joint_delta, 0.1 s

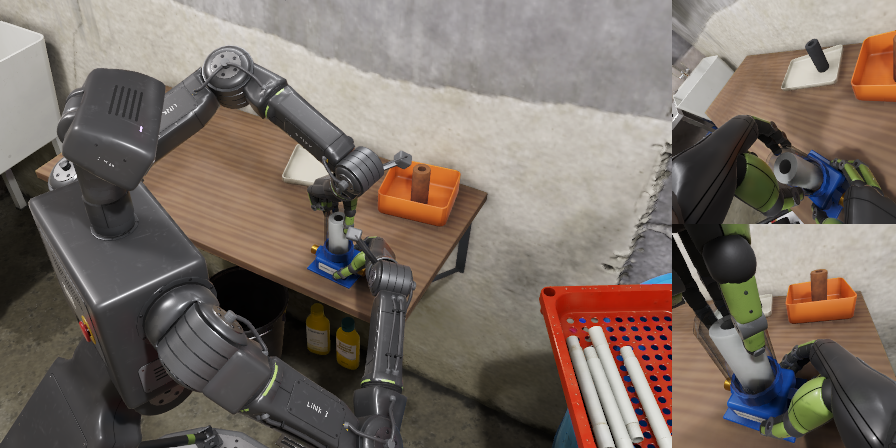R joints 35 30 -43 105 65 -54 39, 460 8 28, -25 68 -69, 93 37 2, 63, tips 15 4 126, 24 83 126, 6 83 125, -10 43 56, -22 42 51. L joints 114 0 -112 85 -76 107 -20, 448 31 136, 0 0 -100, -12 -99 0, 50, tips 15 -14 124, 24 -79 125, 6 -79 125, -10 -42 56, -22 -42 51. Torso joints 336. Base. Camera -158 -826 1063, 43 61 -67, 81 -58 -1

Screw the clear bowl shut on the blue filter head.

R500498498497500498500485t503537496i498477496m498481495r500499500l500500500 L523550507628381424329485t503456485i498524494m500523492r500500500l501500500 B500500500
